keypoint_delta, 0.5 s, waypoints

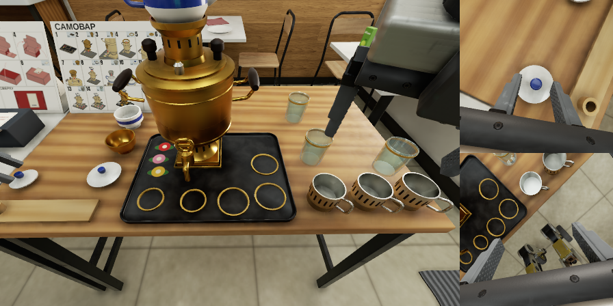R 164 140 151, 13 97 22, 85 0 -52, 98. L -553 395 318, 48 87 14, 28 0 -96, 42. Base. Head 0 46. Camera 440, 0 72 69, 100 0 0

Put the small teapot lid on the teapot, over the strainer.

L503508502489500539513500458 B500500500
